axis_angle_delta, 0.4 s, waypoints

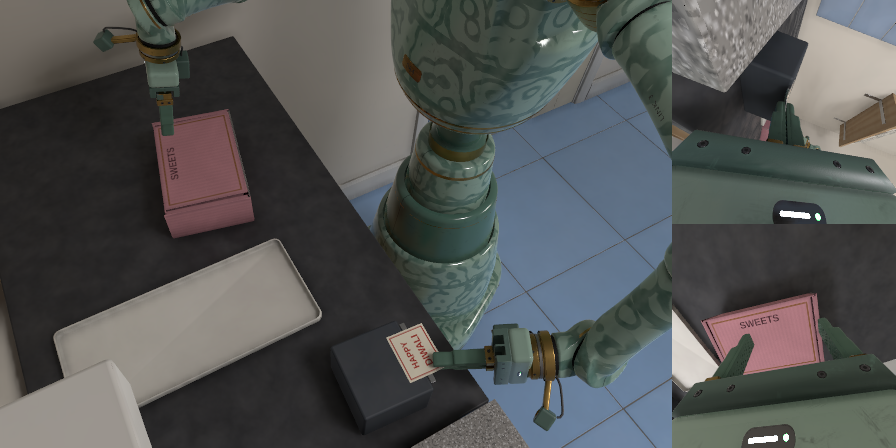R 567 -141 156, 16 -3 -99, -18 -98 0, 90. L 350 456 79, 87 -46 -19, 21 -1 98, 0. Base. Camera 640 691 880, -26 -53 -81, -90 44 0

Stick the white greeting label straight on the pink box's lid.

right position: 0.0 0.0 0.0
left position: -0.1 -0.1 1.2; rotation: 1.00 -0.05 0.00 11.4; gripper: 0.0
base: 0.0 0.0 0.0
